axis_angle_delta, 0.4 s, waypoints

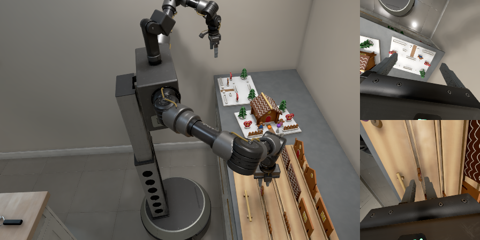R 454 -442 102, 0 0 -100, 98 -18 0, 24. L 440 454 334, 0 0 -100, 0 100 0, 110. Base. Camera 64 -1097 1189, 4 74 -67, 98 -15 -10

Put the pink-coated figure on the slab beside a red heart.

right position: -0.1 0.0 -5.0
left position: 0.0 0.0 0.0
base: 0.0 0.0 0.0
